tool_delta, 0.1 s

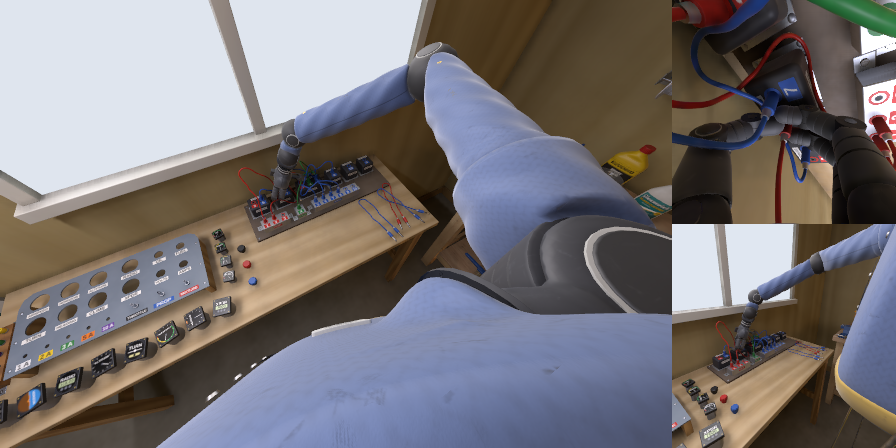R -270 787 695, -37 92 15, -2 15 -99, 0, tips 0 -11 157, 15 -1 156, -15 15 162. Base. Head -24 57. Camera 869, 0 84 55, 100 0 0

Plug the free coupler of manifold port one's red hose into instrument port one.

R510503513500502500500t500520487i500492494m500477487 B500500500 E501500
